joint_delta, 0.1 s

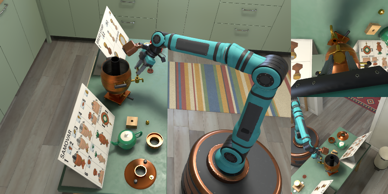R joints 30 -1 105 32 58 -65, 678 -241 200, 52 22 -83, -38 93 1, 37. Base. Camera 550 828 1194, 5 -66 -75, -99 -11 4

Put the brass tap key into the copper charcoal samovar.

R508511503507495477490 B500500500
